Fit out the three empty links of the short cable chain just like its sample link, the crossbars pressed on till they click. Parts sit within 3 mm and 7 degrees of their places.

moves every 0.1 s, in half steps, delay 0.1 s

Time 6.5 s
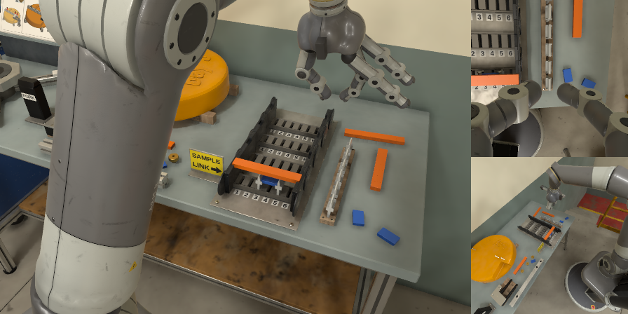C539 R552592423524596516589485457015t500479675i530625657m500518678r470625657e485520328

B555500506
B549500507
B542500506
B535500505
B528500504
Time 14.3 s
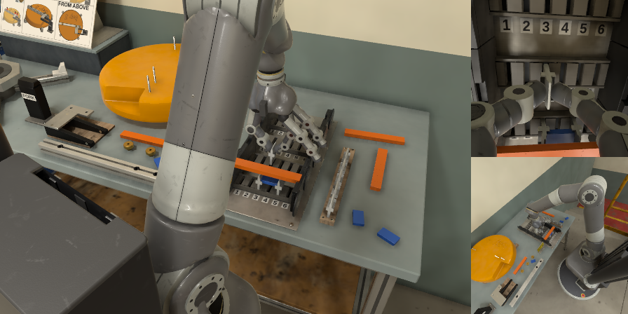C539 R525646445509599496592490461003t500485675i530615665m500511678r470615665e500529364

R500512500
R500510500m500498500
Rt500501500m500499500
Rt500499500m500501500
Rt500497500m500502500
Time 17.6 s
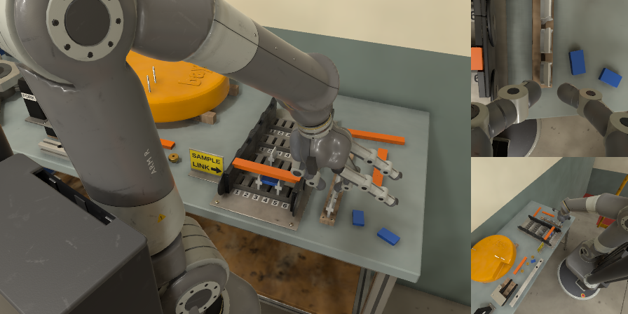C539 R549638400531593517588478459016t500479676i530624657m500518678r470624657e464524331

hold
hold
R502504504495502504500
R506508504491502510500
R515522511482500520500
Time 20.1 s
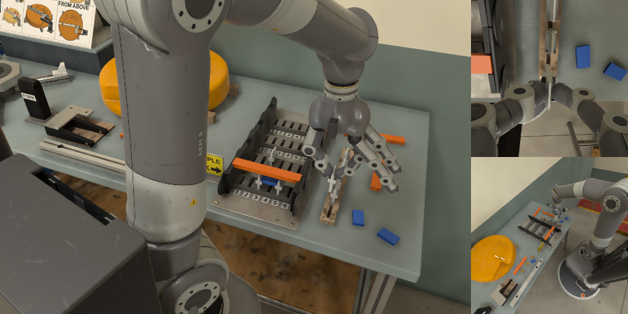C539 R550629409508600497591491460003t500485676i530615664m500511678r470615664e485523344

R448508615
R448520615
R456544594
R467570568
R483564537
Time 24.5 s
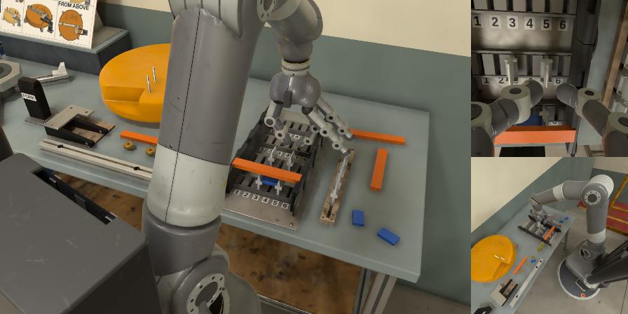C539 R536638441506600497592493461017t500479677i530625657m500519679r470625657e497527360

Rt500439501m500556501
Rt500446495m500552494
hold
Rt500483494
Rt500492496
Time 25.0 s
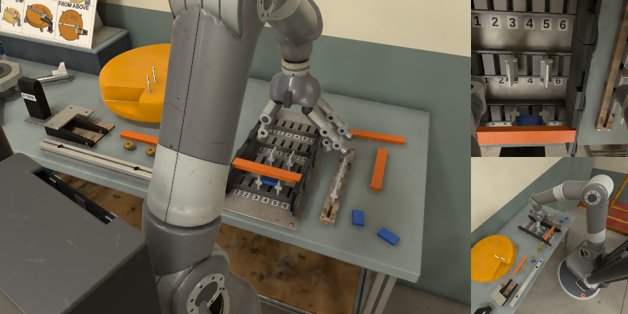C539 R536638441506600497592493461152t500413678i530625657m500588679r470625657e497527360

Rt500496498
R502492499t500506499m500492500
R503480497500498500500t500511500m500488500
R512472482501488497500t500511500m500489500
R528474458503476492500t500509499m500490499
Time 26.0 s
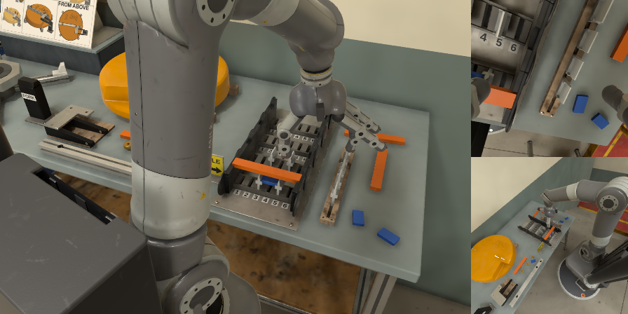C539 R551632418520598507598479504112t500427676i530625657m500563678r470625657e481522342

R568500398496444476500t500508500m500488500
R567504399494446474500t500509500m500488497
R566510404493448473500t500509500m500488492
R559526413492454475500t500510499m500487485
R545552432492466480500t500510500m500488486
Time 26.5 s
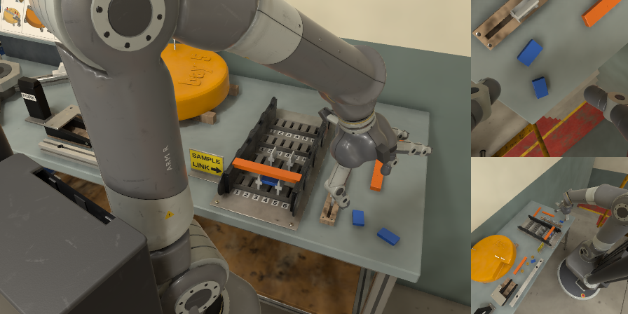C539 R569633394535592517579461548083t500438676i530625657m500544674r470625657e472523333

R530562457494480485500t500510500m500489491
R514548481497490493500t500511495m500490496
R502528495t500512490m500494499
Rt500512486m500495500
Rt500513486
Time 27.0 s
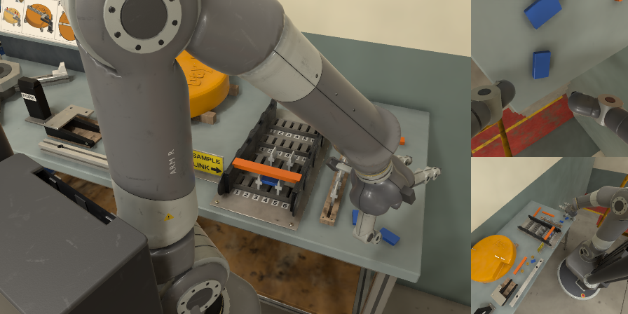C539 R576645383541589521563455563049t500455672i530625657m500527660r470625657e477522335

Rt500510491
R500500500t500507496
Rt500505499
Rt500505501
hold
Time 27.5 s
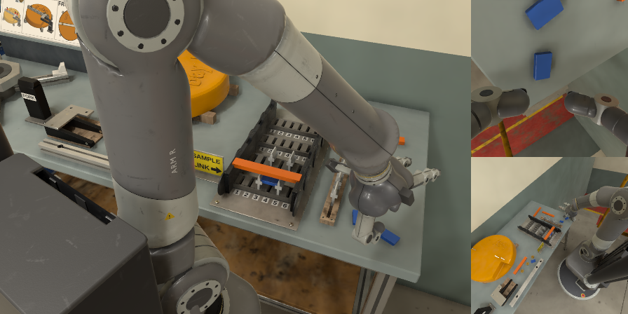C539 R576645383542589521564455563031t500470657i530625657m500524660r470625657e478522335

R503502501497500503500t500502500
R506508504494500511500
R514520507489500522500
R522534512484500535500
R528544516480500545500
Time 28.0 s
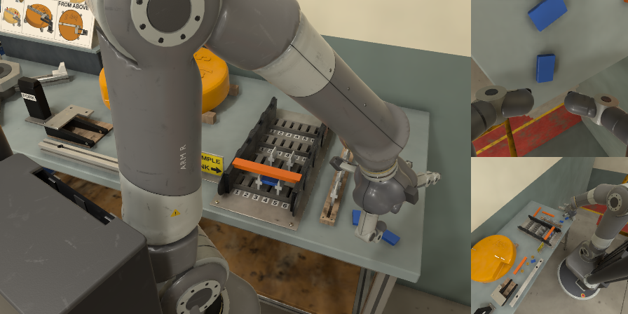C539 R577647384534593516567464565028t500473658i530625657m500524660r470625657e484522339

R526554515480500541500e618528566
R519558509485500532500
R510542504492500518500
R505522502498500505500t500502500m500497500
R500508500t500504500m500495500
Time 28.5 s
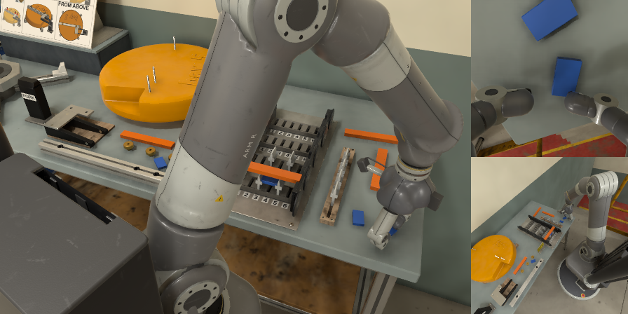C539 R582661387501600501573498568028t500473658i530625657m500524660r470625657e511529355

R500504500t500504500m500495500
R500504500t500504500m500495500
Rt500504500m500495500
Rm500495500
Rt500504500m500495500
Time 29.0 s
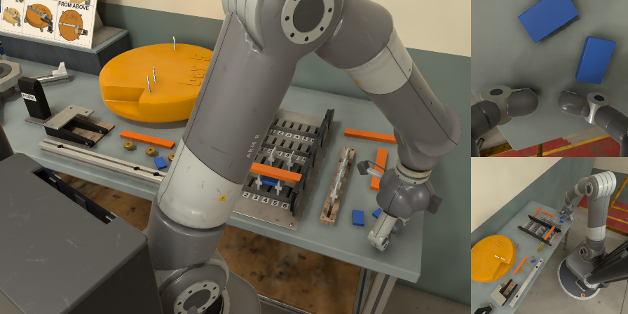C539 R582662387502600502574497568015t500478658i530625657m500517660r470625657e512530355

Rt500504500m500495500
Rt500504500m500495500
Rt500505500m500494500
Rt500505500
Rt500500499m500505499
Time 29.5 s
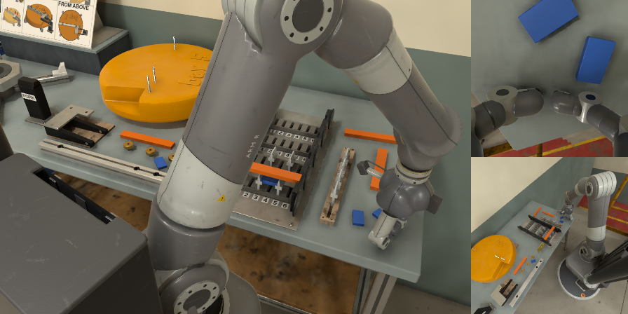C539 R582662387502600502574497568002t500484659i530625657m500509661r470625657e512530355

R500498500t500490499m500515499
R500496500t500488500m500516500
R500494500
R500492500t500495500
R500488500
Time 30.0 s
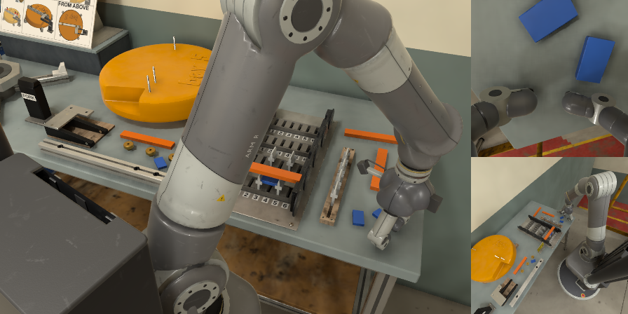C539 R582661387502600502574497568026t500474658i530625657m500524660r470625657e511529354

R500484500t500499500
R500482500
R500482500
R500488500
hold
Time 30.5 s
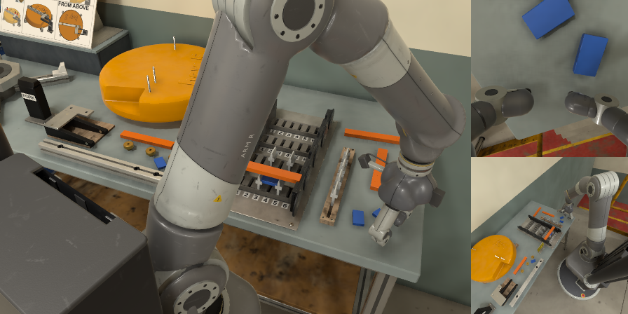C539 R582657387502600502574497568028t500473658i530625657m500525660r470625657e509528353

hold
R501488508500502500500
R502478521500506500500
R503484550500514500500
R506498571501520502500
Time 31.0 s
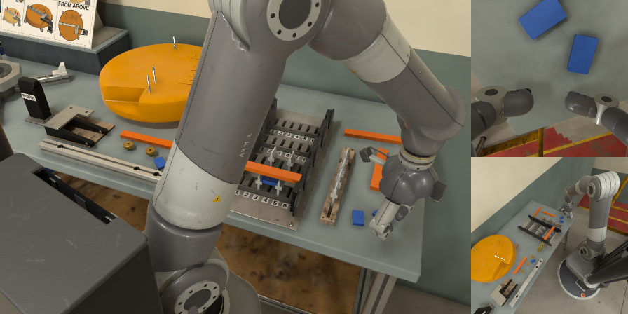C539 R583654390502600502576497565028t500473658i530625657m500525660r470625657e508528355

R507512558499514503500
R503520529500508500500
R500514511
hold
R500500500
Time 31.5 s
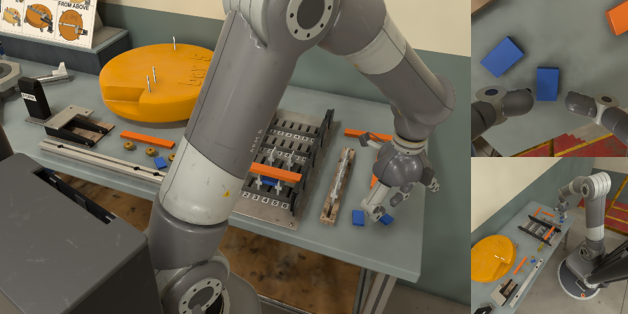C539 R583657401502600501582498557028t500473658i530625657m500525660r470625657e512531359

hold
R500502500
R500510500
R502520499
R502524499
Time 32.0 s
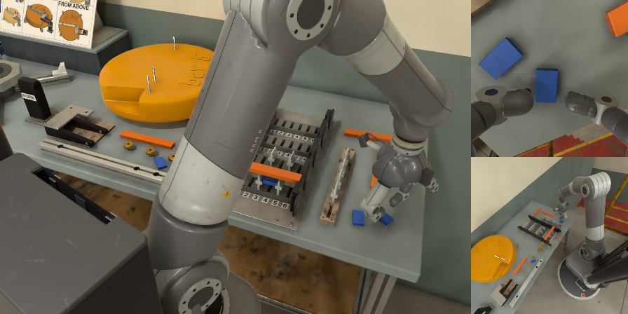C539 R584658401502600502582498557028t500473658i530625657m500525660r470625657e513531360

R500520500t500505500m500496500
R500512500t500506500m500495500
R500508500m500495500
Rt500503500m500495500
Rt500503500m500495500
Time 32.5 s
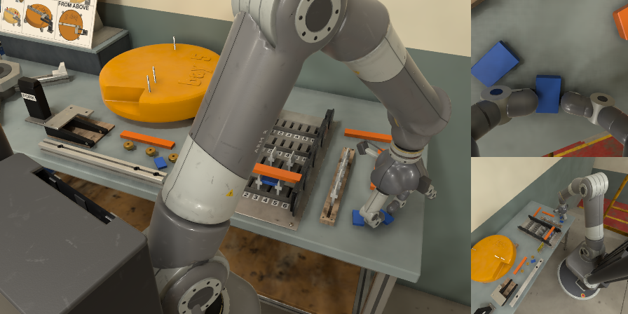C539 R584662401502600502582498557018t500478658i530625657m500520660r470625657e515532361

Rt500499499m500499499
Rt500500498i500496503m500496497r500496503
Rt500501498i500493506m500496497r500493506
Rt500503499i500493506m500496499r500493506
R500498500i500492506r500492506
R500490500501500497500i500492506r500492506
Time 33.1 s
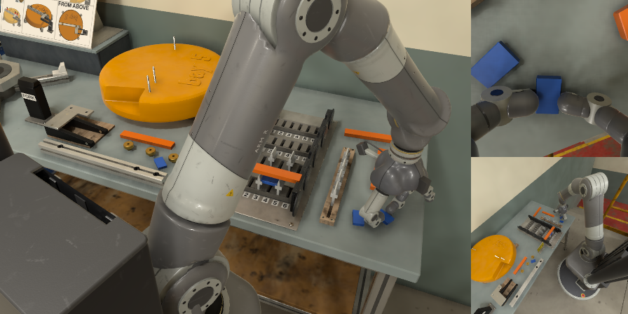C539 R584662401502600502582497557017t500478657i530619662m500518659r470619662e515532361

R496474502505498496500i500492506m500495498r500492506
R482442509514494488500i500492505r500492505
R463416522523490477500i500494504r500494504
R437410541526484470500
R415426561525476470500i500496502r500496502
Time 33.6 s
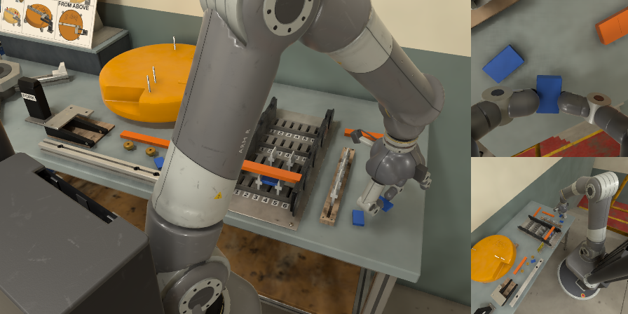C539 R578648405515598515577479561016t500478658i530607671m500518660r470607671e495524348

R404458572517474473500
R403484575511474478500
R405498578500472489500i500497501r500497501
R405500578488472498500
R408500581480472508500
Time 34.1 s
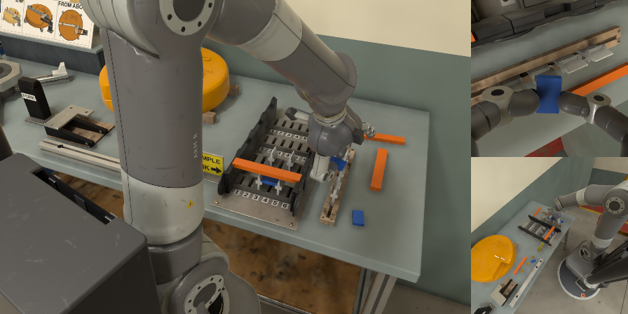C539 R552640425527592529554461575016t500478658i530601673m500518660r470601673e481522342

R409500579472474516500
R424508568469478524500
R442520554468482526500
R468528533475488523500
R488528513485494517500
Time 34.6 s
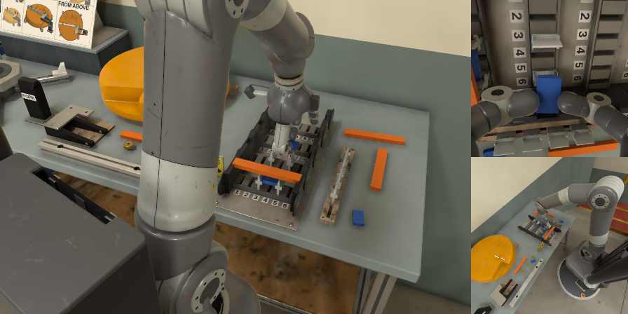C539 R532642442509599509541488590016t500478658i530600673m500518660r470600673e491525356

R496516502
R500506500499500503500
hold
hold
hold
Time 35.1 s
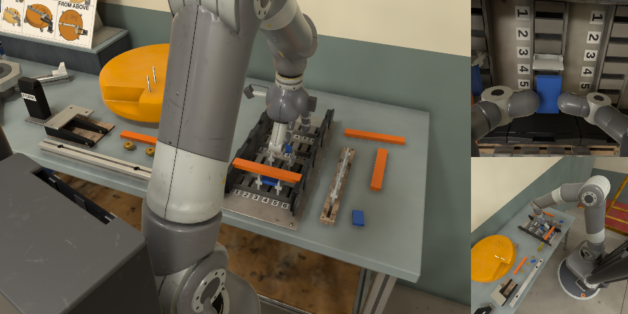C539 R530646443501600502539498592016t500478658i530600673m500518660r470600673e497527363

R499504498499500498500
R499510498498502496500
R497514499
R497516499
R499516498
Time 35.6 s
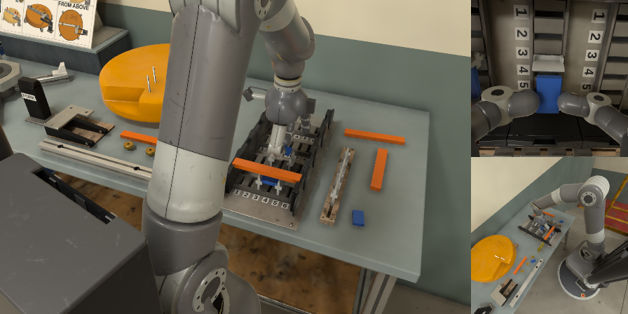C539 R530647443503600502540497592016t500478658i530600673m500518660r470600673e497527363

R502514499
R500512500
R500510500
R500508500
R500508500m500496498
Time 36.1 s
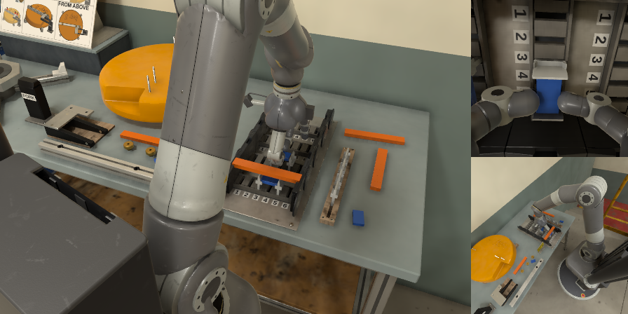C539 R530652443502600502540498592016t500478658i530600673m500518660r470600673e498528365

Rt500501500m500499500
Rt500499500m500501500
Rt500497500m500502500
Rm500503500
Rt500499500i500511494m500503500r500511494
